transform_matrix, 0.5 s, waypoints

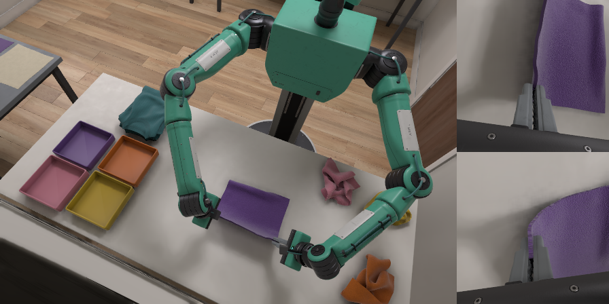R 699 -113 64, -24 24 -94, -97 1 25, 3. L 706 121 90, -21 -56 -80, -97 1 25, 3. Base. Camera 972 13 1049, -47 -17 -86, -40 92 4
right matrix: -0.072 -0.968 -0.240 0.699 -0.970 0.012 0.242 -0.113 -0.232 0.251 -0.940 0.064; gripper: 0.003
left matrix: 0.135 -0.968 -0.209 0.706 -0.825 0.007 -0.565 0.121 0.549 0.249 -0.798 0.090; gripper: 0.003
base: 0.000 0.000 0.000

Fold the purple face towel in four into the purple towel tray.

right matrix: -0.074 -0.967 -0.244 0.711 -0.970 0.012 0.243 -0.113 -0.232 0.255 -0.939 0.056
left matrix: 0.139 -0.967 -0.212 0.718 -0.828 0.003 -0.561 0.121 0.543 0.253 -0.801 0.082
